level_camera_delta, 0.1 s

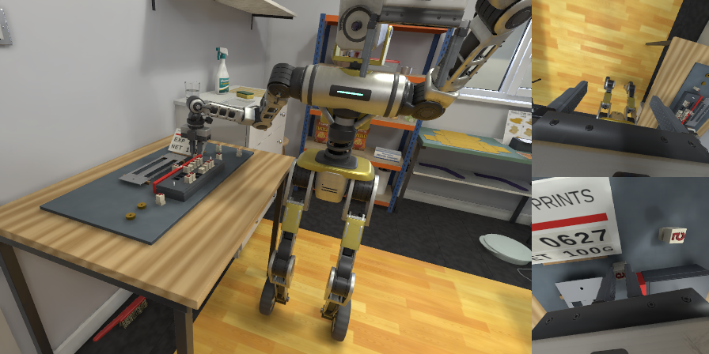R -252 451 1092, 0 100 0, 97 0 -25, 17. L 230 27 495, 0 100 0, -95 0 31, 110. Base. Camera 491, 4 43 90, 100 -9 0

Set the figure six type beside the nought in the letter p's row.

R500495500500500500496 B500500500
